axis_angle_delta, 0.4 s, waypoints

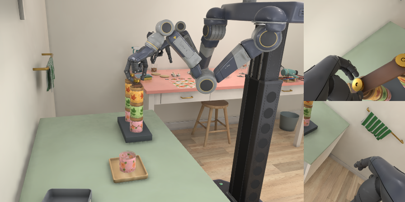R 307 -418 1058, 0 0 -100, 100 0 0, 96, tips 15 -12 123, 23 106 124, 6 106 125, -10 40 66, -22 39 60. L 581 55 1078, 0 0 -100, -100 -6 0, 32, tips 14 -23 124, 24 -69 125, 6 -70 125, -10 -41 58, -22 -40 53. Base. Camera 838 1118 1344, -28 -91 -32, -96 28 3

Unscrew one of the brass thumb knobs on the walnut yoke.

right position: 0.0 0.0 0.0; rotation: -0.98 0.13 0.14 0.1; thumb: 0.0 0.0 0.0; index: 0.0 0.0 0.0; middle: 0.0 0.0 0.0; ring: 0.0 0.0 0.0; little: 0.0 0.0 0.0
left position: 0.0 -0.1 0.0; rotation: -0.01 0.00 -1.00 51.3; gripper: 3.3; thumb: 0.1 -0.1 0.0; index: 0.0 -0.1 0.1; ring: 0.0 0.1 0.6; little: 0.1 0.2 0.5
base: 0.0 0.0 0.0
